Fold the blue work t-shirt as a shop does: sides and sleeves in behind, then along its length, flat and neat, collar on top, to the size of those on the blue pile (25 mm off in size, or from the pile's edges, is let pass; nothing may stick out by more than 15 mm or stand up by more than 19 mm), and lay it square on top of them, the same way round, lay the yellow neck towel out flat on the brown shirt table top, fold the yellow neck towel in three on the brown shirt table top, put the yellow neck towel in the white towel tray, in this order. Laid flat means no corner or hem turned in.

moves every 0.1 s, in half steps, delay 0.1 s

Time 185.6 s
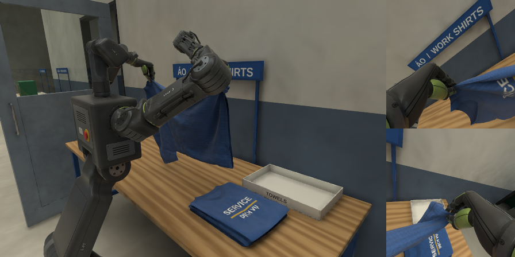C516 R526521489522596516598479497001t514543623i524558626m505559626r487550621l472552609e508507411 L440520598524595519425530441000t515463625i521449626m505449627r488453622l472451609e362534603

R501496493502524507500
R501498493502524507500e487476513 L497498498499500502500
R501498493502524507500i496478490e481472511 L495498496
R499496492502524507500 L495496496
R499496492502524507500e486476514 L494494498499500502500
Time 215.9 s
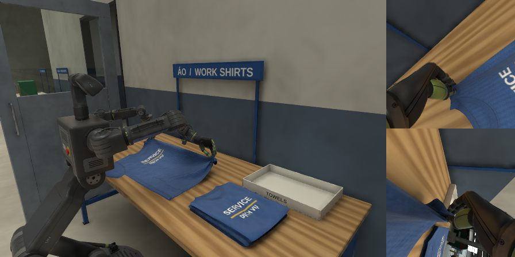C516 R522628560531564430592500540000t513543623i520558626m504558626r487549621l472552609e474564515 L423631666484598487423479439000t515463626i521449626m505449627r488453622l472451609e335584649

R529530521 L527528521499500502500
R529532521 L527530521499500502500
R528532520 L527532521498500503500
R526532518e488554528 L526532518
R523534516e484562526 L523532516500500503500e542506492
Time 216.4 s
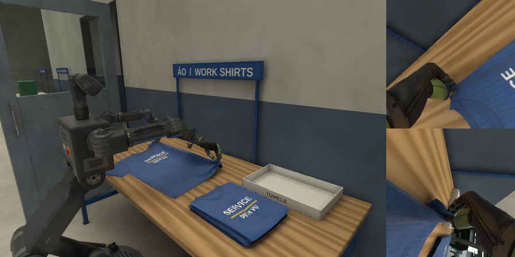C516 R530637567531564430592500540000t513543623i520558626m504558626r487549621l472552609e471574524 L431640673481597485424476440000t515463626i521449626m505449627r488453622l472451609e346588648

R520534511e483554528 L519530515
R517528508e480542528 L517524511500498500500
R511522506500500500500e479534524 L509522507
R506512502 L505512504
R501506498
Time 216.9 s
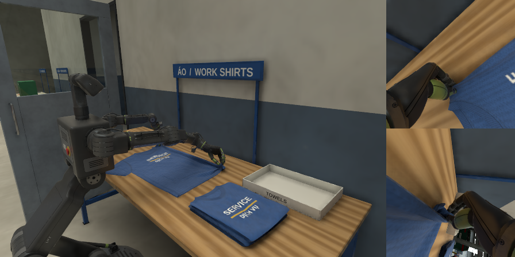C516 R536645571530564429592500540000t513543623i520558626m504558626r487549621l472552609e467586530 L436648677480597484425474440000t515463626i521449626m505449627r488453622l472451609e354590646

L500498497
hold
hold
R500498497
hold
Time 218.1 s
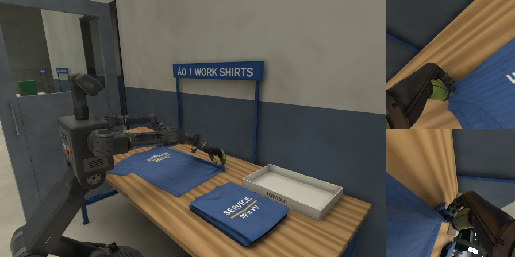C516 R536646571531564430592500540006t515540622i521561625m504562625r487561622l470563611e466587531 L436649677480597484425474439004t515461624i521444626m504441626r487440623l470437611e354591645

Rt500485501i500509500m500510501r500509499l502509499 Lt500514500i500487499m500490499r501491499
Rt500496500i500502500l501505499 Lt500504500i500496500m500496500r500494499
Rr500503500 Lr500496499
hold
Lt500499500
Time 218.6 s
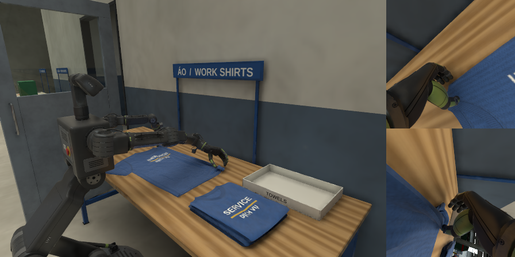C516 R536646571531564429592500540049t515514624i521579626m504578626r487578622l472580609e466587531 L436649677480597484425474439049t515486624i521421626m504422625r487422622l473420610e354591645

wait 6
R500494500 L503496500
R501490506 L506492502
R499484507504498501500 L508486503
R499478504507498501500 L506482502502500497500
R500472497512496502500 L502478497504500495500
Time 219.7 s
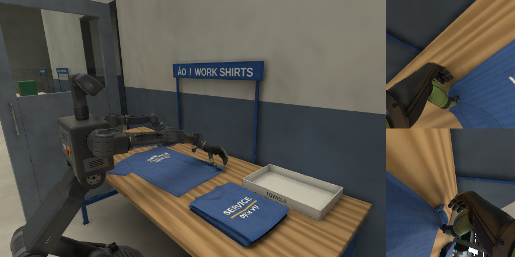C516 R536645573531565430591500541048t515515624i521579626m504578626r487579622l472580609e465587532 L437648678480597484425474439048t515485624i521421626m504422625r487421621l473420610e356590645

R497472495516494502500 L498476496504500495500
R497470490519494502500 L497474495505500494500
R496472492519494502500 L497470495507500495500
R493472489520494503500 L497468495505500494500
R490472487519494505500 L494466495505500494500
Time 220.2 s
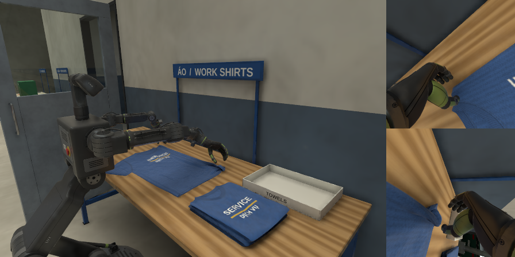C516 R536638573533574442589495545048t515515624i521579626m504578626r487579622l472580609e473578521 L438642678485598488424480439048t515485624i521421626m504422625r487421621l473420610e352588646

R490474484516496502500 L492468494505500494500
R490478487513496503500 L493470492504500495500
R492486491509498502500 L495480493
R497492495
hold
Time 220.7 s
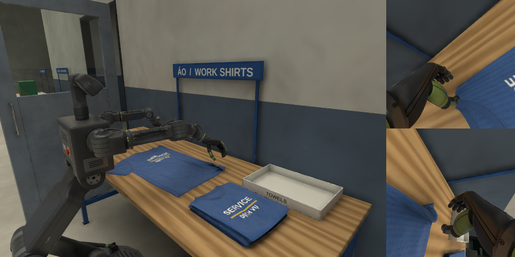C516 R534633571533582454588491547048t515515624i521579626m504578626r488579622l472580609e478573509 L437635677489599491423486438048t515485624i521421626m504422625r487421621l473420610e348586647

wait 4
R500498497
hold
hold
R493498489503498502500 L492496491501500498500
R485498478505496507500 L482494481
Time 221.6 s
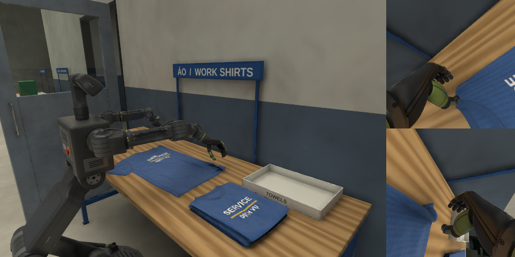C516 R534633571533582454588491547048t515515624i521579626m504578626r488579622l472580609e478573509 L437635677489599491423486438048t515485624i521421626m504422625r487421621l473420610e348586647

R474494462510494510500e513484442 L468492470502500497500
R465494451514492514500e514482424 L455492460504498498500
R456496442518490516500 L446492449504498498500e438494504
R453498437518490519500 L443494447502498497500e435490502
R451496436519490521500 L441496446504496495500
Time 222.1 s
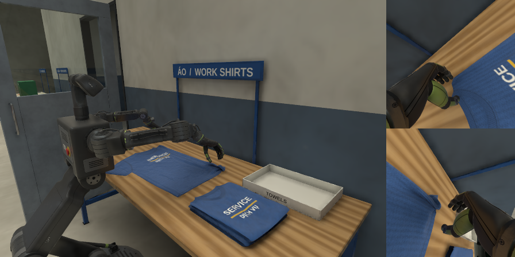C516 R526633561527590465585495552048t515515624i521579626m504578626r488579622l472580609e481570491 L427634669491599494423489437048t515485624i521421626m504422625r487421621l473420610e335586649

R450496437519490521500 L441498446504496495500
R450498440516490518500 L439500444502498497500
R449502442516490515500 L438502446502498497500
R448510441514490514500 L437508445502498497500
R449514439514490514500e471512418 L435514443502498497500
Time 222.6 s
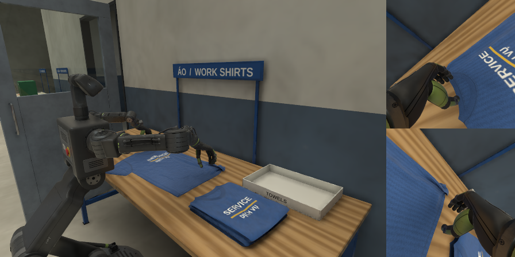C516 R511633545514598483580499560048t515515624i521579626m504578626r488579622l472580609e479571463 L411634654496600497425495434048t515485624i521421626m504422625r487421621l473420610e317585647

R451520443514490514500 L437518447502496497500
R451526446514490511500 L440522450501496498500
R453532450513492513500 L443528452501498498500
R458536456511492512500 L450532457502498497500
R465544467 L461540469
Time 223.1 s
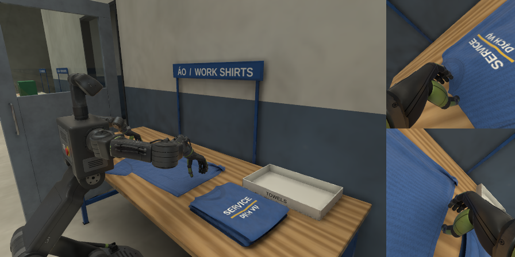C516 R498640531503600497574500567048t515515624i521579626m504578626r488579622l472580609e469576441 L394640640499600500426499432048t515485624i521421626m504422625r487421621l473420610e301584642

R472548478 L473548479
R485540490 L486542489
R497528498 L494530498
R500514500 L499514502
hold
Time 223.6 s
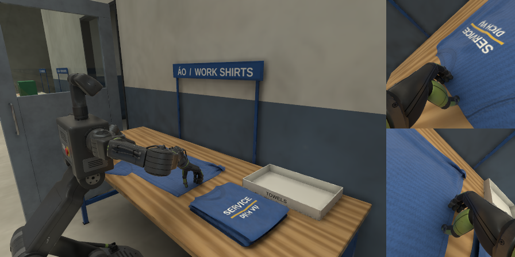C516 R491650526500600500573500568048t515515624i521579626m504578626r488579622l472580609e465579436 L388650635500600500427500432048t515485624i521421626m504422625r487421621l473420610e297585640

hold
hold
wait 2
R502498501 L503498502
R503498502
L500498503
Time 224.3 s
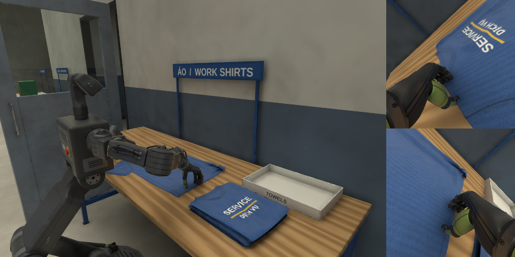C516 R492651526500600500573500568048t515515624i521579626m504578626r488579622l472580609e466580436 L388651635500600500427500432048t515485624i521421626m504422625r487421621l473420610e297585640

hold
hold
R498502499 L498502499
R498504499 L498506499
R500504500
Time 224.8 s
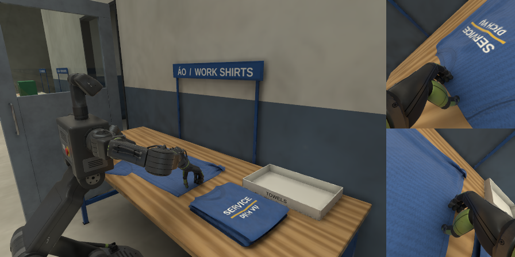C516 R492651526500600500573500568048t515515624i521579626m504578626r488579622l472580609e466580437 L388651636500600500427500432048t515485624i521421626m504422625r487421621l473420610e297585640

hold
Rt500501500 L500502500
hold
Rt500506500i500495500m500495500r500495500l500496500 Lt500495500i500505500m500505500r500505500l500503500
R500502503 L502502501
R502502504i500495500m500495500r500495500l500495500 L503502502i500505500m500505500r500505500l500503500
R505502504t500505500i500494500m500495500r500495500l500495500 L505502504t500496500i500506500m500505500r500505500l500503500
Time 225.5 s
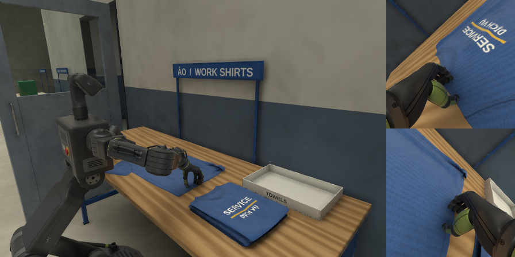C516 R492651526500600500573500568041t515518624i521574626m504574625r488575622l472577609e466580437 L389651636501600500427501432041t515481624i521425626m504426625r487425622l473422610e297585640

R505502504i500494500m500495500r500495500l500495500 L505502504t500496500i500506500m500505500r500505500l500503500
R505502504t500505500i500494500m500495500r500495500l500495500 L505502504i500506500m500505500r500505500l500503500
R505502504t500505500i500494500m500495500r500495500l500495500 L503502505t500496500i500506500m500505500r500505500l500503500
R505502504t500505500i500494500m500495500r500495500l500495500 L503502505t500496500i500506500m500505500r500505500l500504500
R505502504t500506500i500494500m500495500r500495500l500495500 L505502504t500496500i500506500m500505500r500505500l500504500
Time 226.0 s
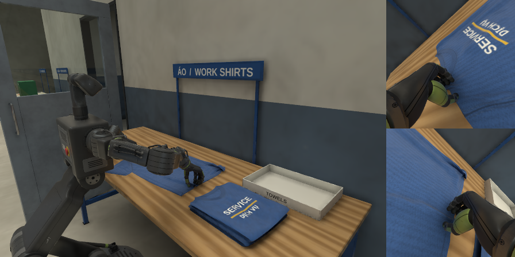C516 R493651527500600500573500568029t515523625i521566626m504567625r488567622l472569609e467580438 L390651637501600500427501432030t515477624i521433626m504433625r488433622l473427610e298586640

R505502504t500506500i500493500m500495500r500495500l501494500 L505502504t500495500i500506500m500505500r500505500l500504500
R505504504t500506500i500493500m500495500r500495500l501494500 L505502504t500495500i500507500m500505500r500505500l500505500
R505504504t500506499i500493499m500495500r500495500l500494500 L503502505t499495500i500507500m500505500r500505500l500505500
R505504504t500506499i500492499m500495500r500495500l500495500 L503502505t499495500i500507499m500505500r500505500l500506500
R505502504t500506500i500493500m500495500r500495500l500495500 L505502504t500495500i500508499m500505500r500505500l500506500
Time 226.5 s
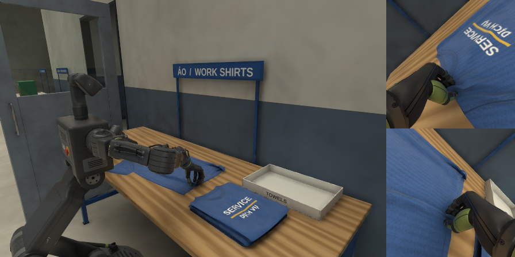C516 R495651529500600500573500568013t515530625i521557626m504559625r488559622l472560609e468580439 L391651638501600500427501432015t515471625i521442626m504441625r488441622l472434610e299586641

R505502504t500505500i500494500m500495500r500495500l500494500 L505502504t500494500i500507500m500505500r500505500l500506500
R505502504t500505500i500493499m500495500r500494500l500494500 L505502504t500494500m500505500r500505500l500506500
R505504504t500507499i500494498m500495500r500494500l500494500 L505502504t500494500i500506499m500505500r500505500l500506500
R505504504t500508500m500495500r500494500l500495500 L505502504t500493499m500505500r500505500l500506500
Rt501503499m500494500r500495500 Lt500496499m500505500r500505500l500506500
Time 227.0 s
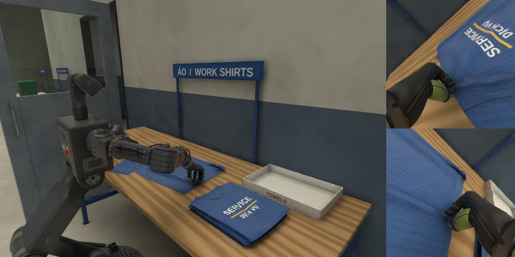C516 R496651530500600500573500568003t514533625i522550626m504552626r487551622l472552610e469580441 L393651639500600500427500432004t515467626i521449626m504447626r487448622l472444610e300587641

Rt502518495i498492497m501496498 Lt500494498i500502499m500501499l501507499
Rt504533486i497483492m501491495 Lt501480493i499509496m500504497
Rt506543478i497478488m501489493 Lt503466486i498516493m501507496
Rt506541479 L500502503t505457479i497521490m501510495
L500502503m501510495
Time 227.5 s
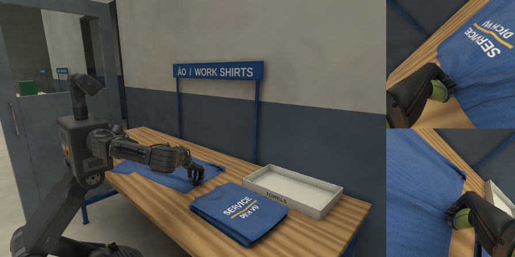C516 R496651530500600500573500569000t514536625i521550625m503550626r487547622l472549610e469580441 L393651639500600500427500432001t515467625i521451625m504450625r487452622l473451609e301587641

hold
hold
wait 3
R504496501 L500494503
R508486503 L503484505
R509474507 L510472510
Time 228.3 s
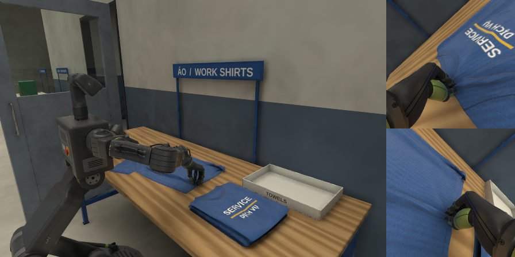C516 R496651530500600499573500568000t514537625i521551626m503550626r487547622l472549610e469579441 L393651640500600500427500432001t515465625i521450626m503450625r487452622l473451609e301587641

R514464511e503484505 L512462514e503496502
R520458516e507480511 L516456518e511490506
R524454521 L523454523e517490508
R529456525 L527454527e523490510
R532458528 L530458529
